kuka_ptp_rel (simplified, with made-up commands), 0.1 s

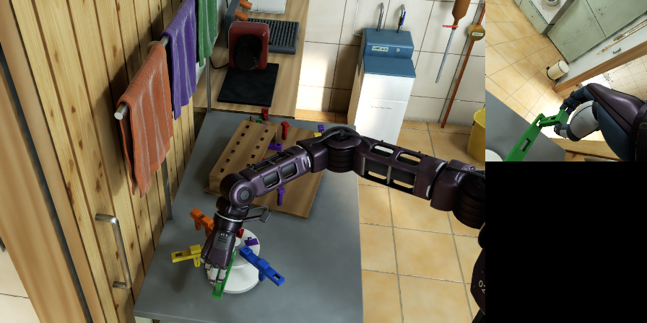R joints 82 59 -88 73 109 -54 -58, 577 -309 188, 15 -13 -98, 49 87 -4, 21, tips 12 22 104, 19 56 105, 5 55 105, -8 36 47, -18 35 43. Torso joints 751. Base. Camera 738 351 1093, -23 -73 -65, -96 29 2

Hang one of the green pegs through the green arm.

PTP_REL {A1 -0.33, A2 -0.08, A3 0.04, A4 -0.18, A5 0.04, A6 0.22, A7 -0.24}
GRIP(6.7)
